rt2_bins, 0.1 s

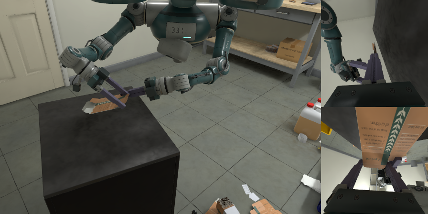R 406 -197 151, 0 74 -67, -100 0 0, 68. L 344 -209 134, 0 -95 -30, 11 30 -95, 0. Camera 1120 -28 608, -83 -4 -56, -7 100 3

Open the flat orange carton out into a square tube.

0 128 128 128 128 128 128 44 128 128 127 129 121 126 255
